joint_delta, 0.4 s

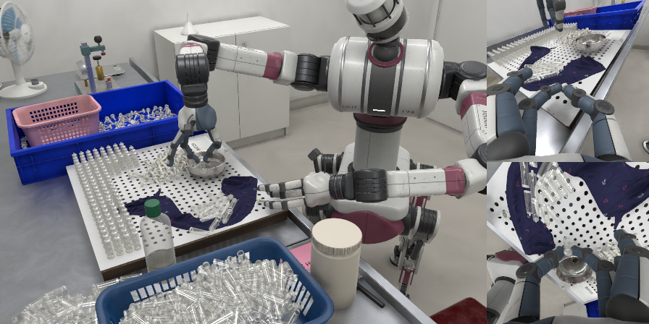R joints 160 60 67 87 -74 -97 101, 672 -415 138, 0 1 -100, 25 -97 -1, 6, tips 0 -13 144, 23 77 145, 0 11 146, -23 85 142. L joints 108 10 104 75 -52 -40 14, 682 -214 76, -10 -96 -26, -96 16 -23, 1, tips 0 2 141, 23 -62 147, 0 -17 147, -23 -40 147. Torso joints 16. Camera 1611 30 676, -83 -29 -48, -31 95 -4

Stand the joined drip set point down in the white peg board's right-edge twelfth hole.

R500500500500500500500494t500511495i500500500m500481491r500500500 L616501387548405567744499t500500500i500500500m500500500r500500500
